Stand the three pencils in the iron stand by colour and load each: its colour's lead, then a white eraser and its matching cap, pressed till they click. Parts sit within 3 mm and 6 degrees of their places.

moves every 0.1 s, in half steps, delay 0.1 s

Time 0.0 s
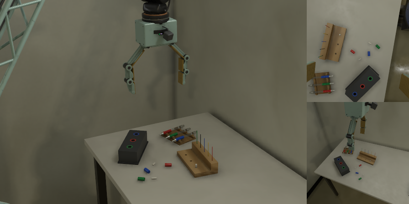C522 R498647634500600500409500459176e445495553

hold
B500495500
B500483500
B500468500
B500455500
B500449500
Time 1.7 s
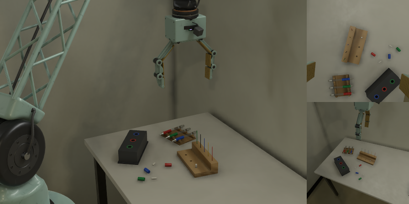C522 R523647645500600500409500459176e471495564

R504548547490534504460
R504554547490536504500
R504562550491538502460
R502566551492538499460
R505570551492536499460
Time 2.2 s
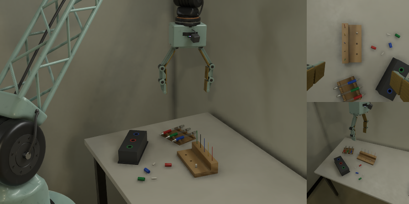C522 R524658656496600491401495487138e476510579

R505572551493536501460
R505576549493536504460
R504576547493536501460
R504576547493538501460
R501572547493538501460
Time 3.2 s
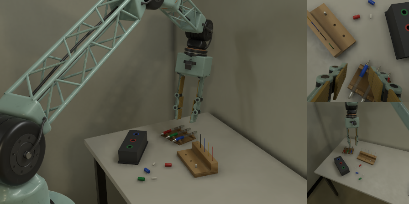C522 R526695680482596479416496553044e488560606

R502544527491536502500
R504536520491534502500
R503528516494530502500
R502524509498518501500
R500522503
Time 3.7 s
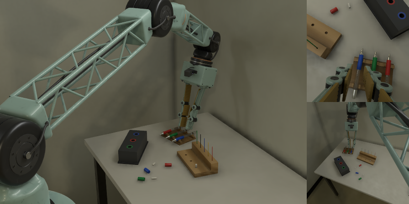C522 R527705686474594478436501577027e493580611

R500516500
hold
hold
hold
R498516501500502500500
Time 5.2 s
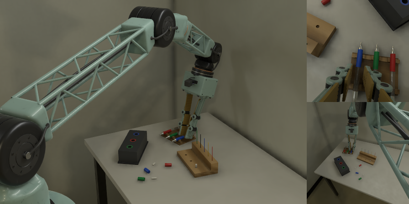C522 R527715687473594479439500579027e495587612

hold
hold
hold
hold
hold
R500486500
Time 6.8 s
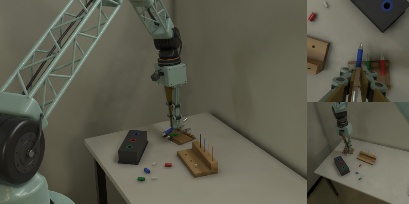C522 R514702684510599490458513590011e471545608

R445462492505516463500
R444462491505516463500
R444462491504516465500
R444464491504516465500
R444466493502516463500
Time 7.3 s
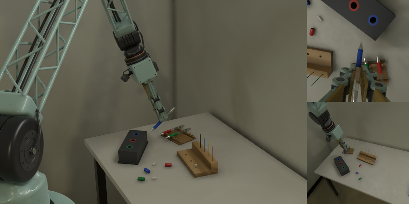C522 R500692681539592494476517596011e449530607

R445470492504516462500
R447472494504516462500
R448474492505516463500
R449478494505516463500
R452484494505516461500
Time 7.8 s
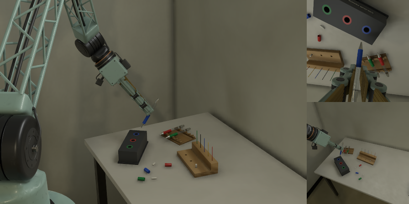C522 R486685679564577492494516599011e427529610

R455490497505516461500
R458494497505518461500
R462498496505518461500
R467506499505516461500
R472512498505516461500
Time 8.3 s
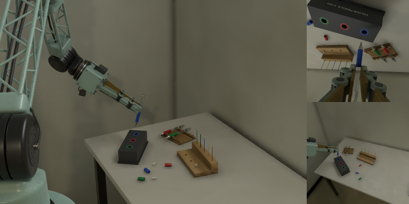C522 R475682678582555485513508599011e410541618

R477520499505514463500
R483524499505512469500
R492526499504506480500
R497526500
R500516500500500497500
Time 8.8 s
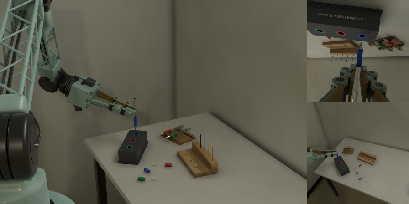C522 R471688677591535478524500597011e400562627

hold
R500500500
hold
hold
R502506499
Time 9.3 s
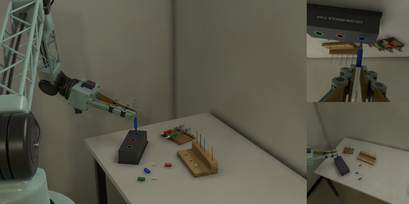C522 R471689677591534478523500597011e400564628

R502516499
R503528500
R501536502
R500540500
R498540501502498499500
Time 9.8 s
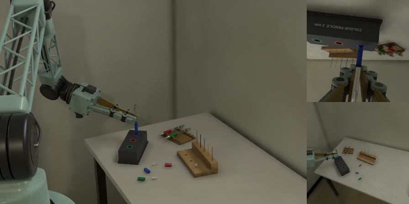C522 R471695677591534477524500597011e400569629

R498538501
R500534500
R500522500
R500512500
hold
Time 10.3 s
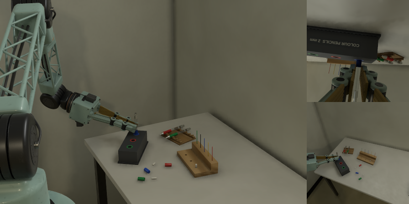C522 R471703677592533478523499597011e399576631

hold
hold
R500500500500500500515
hold
hold
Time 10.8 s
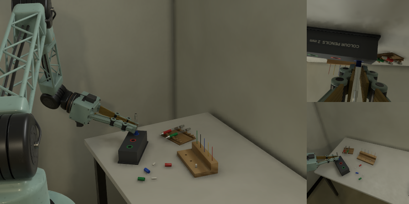C522 R471703678592534478523499597019e399576631

hold
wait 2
R477472504
R460444509500500503500
R463424509498496513500
R487426506496490522500
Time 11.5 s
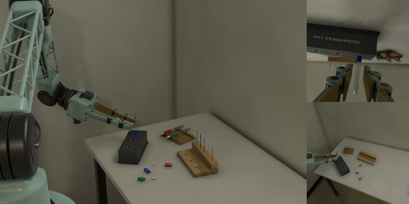C522 R467698678592534479523499597026e397572630

R507430505494486529500
R512436508492486533500
R519450513492486536500
R526460514493486535500
R532474515493486535500
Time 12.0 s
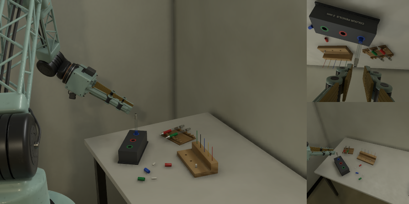C522 R467682680583554487510509599026e403543619

R536484517493486535500
R541496520493486535500
R545504521493484535500
R549512523493484535500
R551518525493484535500
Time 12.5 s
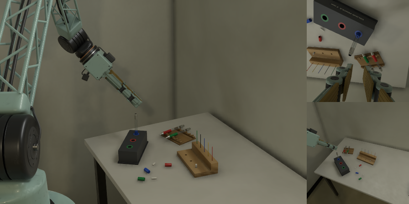C522 R477678685565575492493517598026e419529610

R554526525496484535500
R554532525496484535500
R555536523496484535500
R555542526493482535500
R555542523495482534500
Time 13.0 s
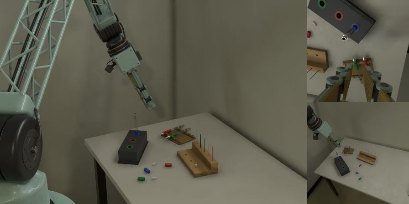C522 R490685691541591494474518595026e439530609

R554544525496484535500
R551546522496484535500
R551546522496484535500
R546546519495484534500
R543542518495484534500
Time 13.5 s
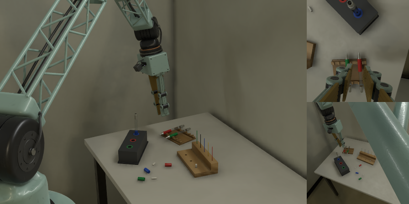C522 R504696698513599492456513589026e461546612

R536540517495484534500
R530534513495486534500
R522530510495486531500
R517526507497488527500
R508526503499494517500
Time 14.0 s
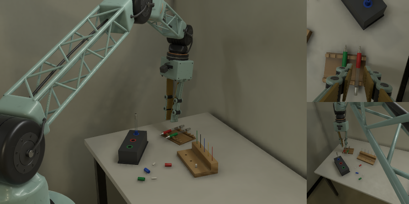C522 R513704702486598486441504581026e479573616

R502524499
R499516498
R499508498500500500500
hold
hold
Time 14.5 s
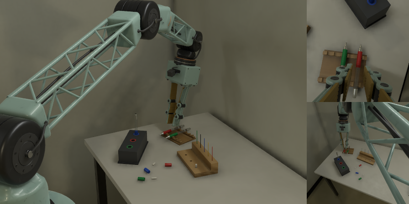C522 R514708702479597484439500579026e483583617

hold
hold
R497500500
hold
hold
hold
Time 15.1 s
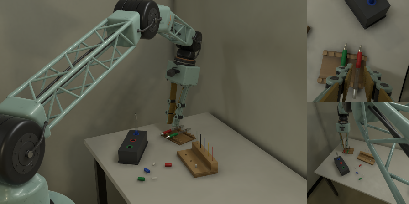C522 R514709702479597484439500579026e483582617

R501514502
R501528502
R501536502
R500528500
R500518500
R500510500
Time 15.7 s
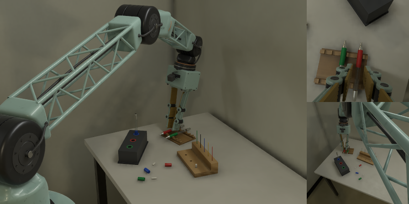C522 R514714702479597484439500579026e483587618

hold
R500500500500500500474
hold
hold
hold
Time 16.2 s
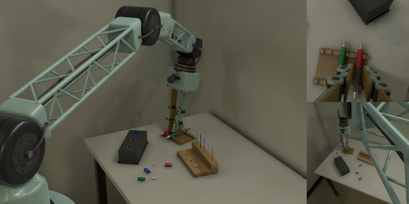C522 R514716702479597484439500579017e484588618

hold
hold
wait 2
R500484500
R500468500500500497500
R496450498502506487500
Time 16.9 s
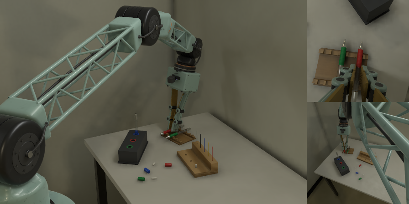C522 R514715702479597484439500579011e484587618

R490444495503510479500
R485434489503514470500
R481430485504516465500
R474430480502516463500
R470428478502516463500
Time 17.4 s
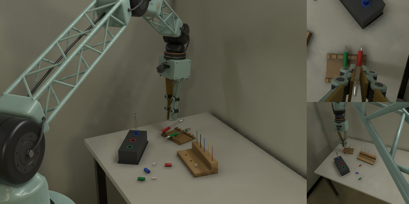C522 R511700700495599489448507585006e474560614

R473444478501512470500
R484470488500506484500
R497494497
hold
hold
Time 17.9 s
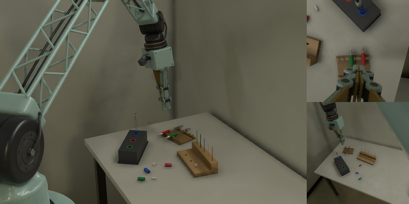C522 R507689696514599491457514589000e461542610

R507512505496496511526
R514526509494490524500
R520542514492488533500
R520548517492486536500
R519550518493486535500
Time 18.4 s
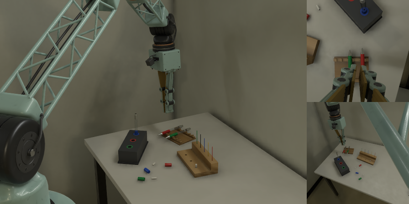C522 R509693698502599487451512586015e469553613

R516550515493486535500
R514542509495488531500
R512538508495490528500
R505532503497494518500
R501530502
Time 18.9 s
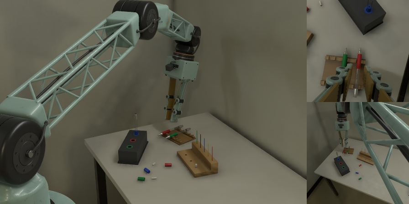C522 R512704702477595480439502579026e483587618

R497518500501500504500
hold
hold
hold
hold
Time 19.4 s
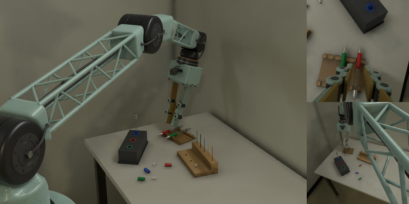C522 R513708702473594479439500579026e485594618

hold
R501500502
R503500500
hold
hold
hold
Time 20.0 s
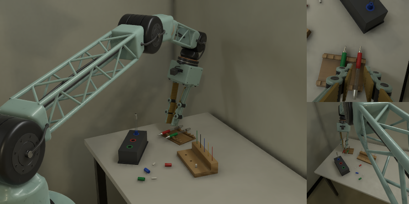C522 R513708702473594479439500579026e485595618

R501516502
R500530503
R498538501
R498530501
R501516502
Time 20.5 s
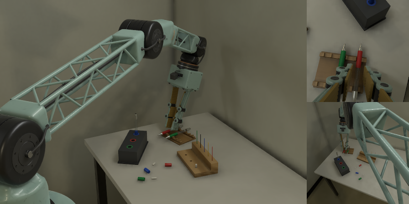C522 R513714702473594479439500579026e486599619

R500510500
hold
hold
hold
R501500502499500498474
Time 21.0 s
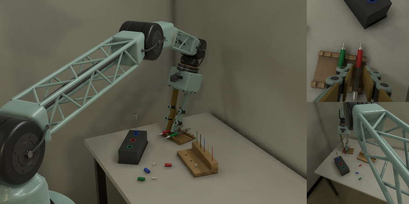C522 R513715702473594479439500579026e486600619

hold
hold
hold
hold
hold
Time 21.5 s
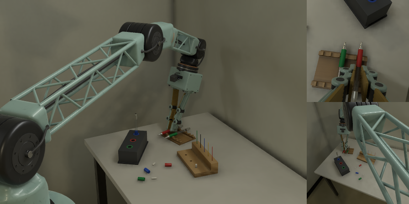C522 R513715702473594479439500579011e485601619

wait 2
R499484498
R499468498502500499500
R499454498503502492500
R496452498504506483500
R489448494503510476500
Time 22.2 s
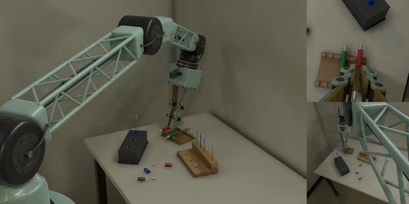C522 R513710702475595480439501579011e485593619

R486442491505512472500
R482438486506512471500
R477434480506512468500
R472432477505512466500
R465428472505514463500
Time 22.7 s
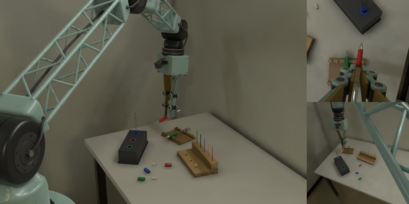C522 R509696699495599487449509586011e472558614

R462430469505514463500
R457432463505514463500
R456436462504516465500
R452442460504518465500
R450446458502518463500
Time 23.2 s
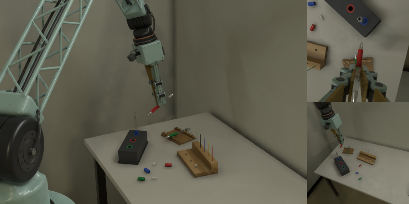C522 R499679690524597493465515592011e452528604

R450454456502516463500
R450460456502516463500
R452470457502518463500
R450478458504518462500
R453486461504518462500
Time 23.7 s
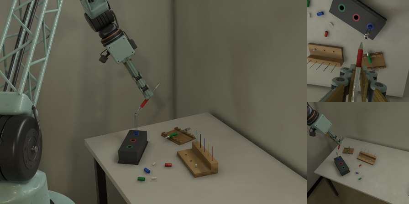C522 R486668679551586494483517597011e431514599

R456494462504518462500
R458506465504518462500
R461516468505518461500
R465528472505518461500
R470540475505518461500
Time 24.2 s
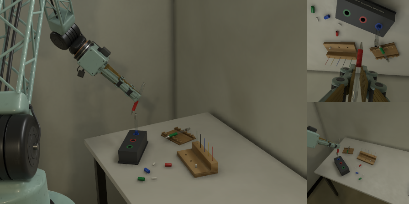C522 R475667669574566490502513599011e412519603

R476554481505518461500
R480566486507518462500
R488572492505516466500
R493568495503512470500
R496554498503506482500
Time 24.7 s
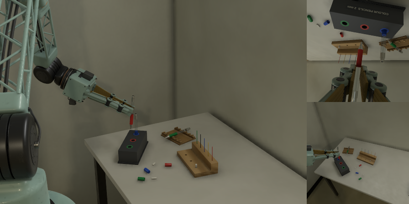C522 R469680664589541480520503598011e399545619

R500538500
R500520500
hold
hold
hold
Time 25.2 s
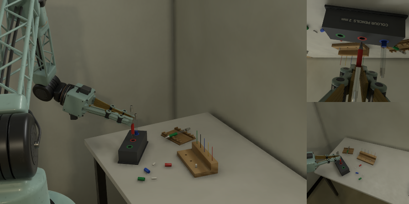C522 R468689664592534478523500597011e397558625

R500506500
R500516500
R500528500502500499500
R500534500
R500538500
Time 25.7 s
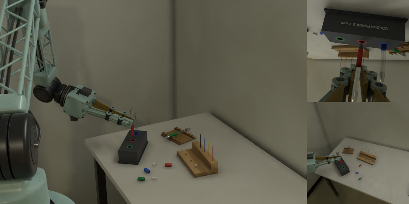C522 R468692664591534478523500597011e397560626

R500542500
R500540500
R500532500
R500522500
R500512500
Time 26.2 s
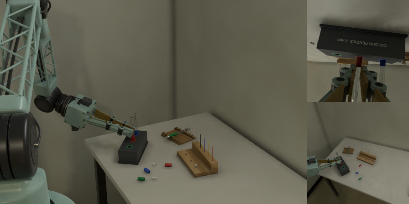C522 R468702664592533478523500597011e397568629

hold
hold
hold
R500500500500500500515
hold
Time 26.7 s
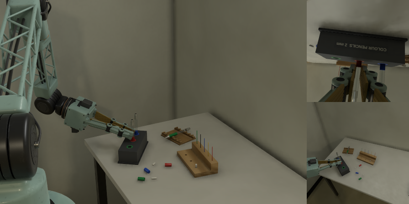C522 R468703664592534479523499597011e397569629

hold
hold
hold
hold
hold
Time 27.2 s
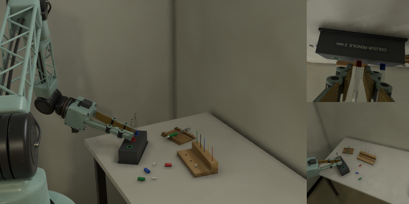C522 R468703664592534479523499597026e397569629

hold
R478472506
R458444510500500503500
R463424509498496513500
R490424506494490524500
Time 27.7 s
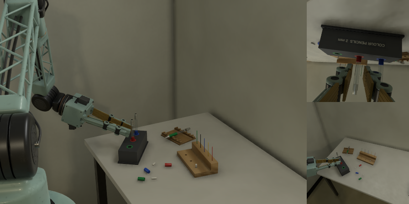C522 R464698665592534479522499597026e394565627

R511426506492488531500
R519430510492486536500
R529442515492486536500
R534450518492486536500
R541466525492486536500
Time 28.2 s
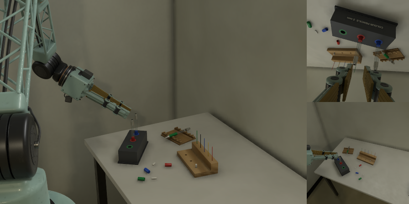C522 R466680667582555487509510599026e402535614

R548474524492486536500
R554484525493486538500
R556492528493486538500
R562500531495484537500
R563510533493484535500
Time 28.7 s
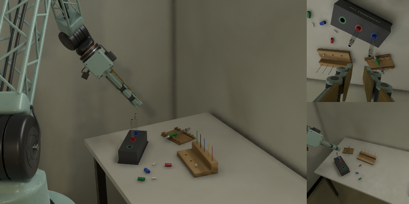C522 R478674674562578491492518598026e421520604

R566516533493484535500
R567522534495484537500
R569530533496484535500
R567534531496484535500
R565542531495484537500
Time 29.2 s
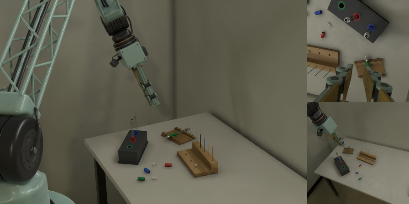C522 R495678682537593491473520594026e443523603

R565544528495484537500
R562548528495484537500
R556552525496484535500
R549554523496484535500
R544556520495486534500
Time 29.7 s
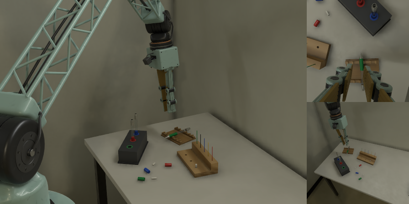C522 R511689690507599488455514588026e467542608

R536554517495486534500
R529552512494486532500
R521548508495488531500
R514550507495488528500
R506544500497492521500
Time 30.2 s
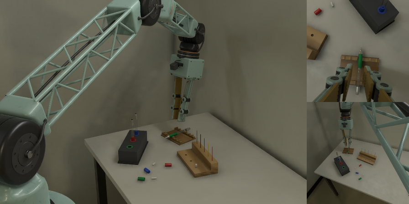C522 R520701694481596481442504581026e485574613

R499536498
R496522498
hold
hold
hold
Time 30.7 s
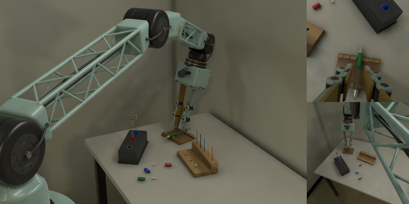C522 R520708695473594479438500579026e490589615

R500516500
R500530500
R500536500
R500528500
R501518502
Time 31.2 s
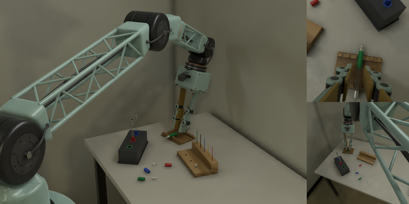C522 R521713695473594479438500579026e490592615

hold
R500502500
hold
R499500498500500500474
R500500500
